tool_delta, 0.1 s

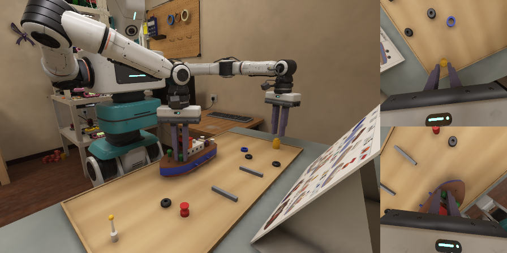R -37 270 561, 0 100 0, -98 0 19, 17. L 361 260 746, 0 100 0, -44 0 90, 25. Base. Camera 1161, -1 29 96, 100 3 0

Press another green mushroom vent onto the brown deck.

R500499501500500500483 L500500499 B500500500
